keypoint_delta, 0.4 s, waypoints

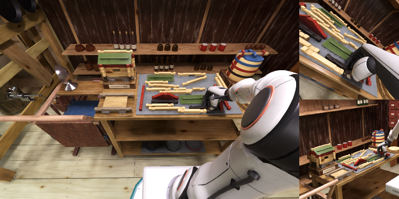R 360 599 483, 0 100 -1, 0 1 100, 13, tips 21 49 176, 34 83 178, 9 83 178, -14 58 83, -30 58 75. Base. Camera 634, 0 74 67, 100 0 0

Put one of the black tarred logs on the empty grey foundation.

R498479500501500512501500487t501519494i499491497m499490496r499502496l500501497 B500500500
